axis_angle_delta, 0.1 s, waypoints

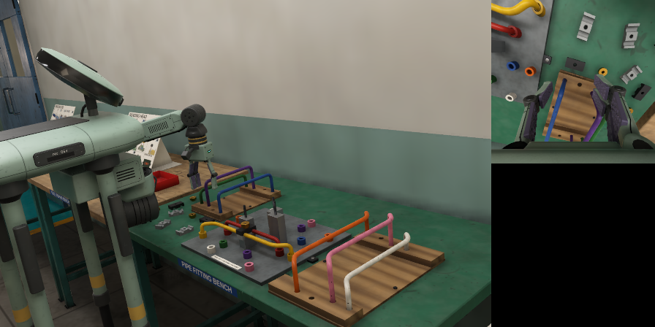R 518 60 134, 0 -1 -100, -30 95 -1, 71. Base. Camera -365 -1365 652, 58 77 -27, 77 -62 -13

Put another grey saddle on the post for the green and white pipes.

position: 0.4 2.1 0.1; rotation: 0.05 -0.04 1.00 5.8
base: 0.0 0.0 0.0
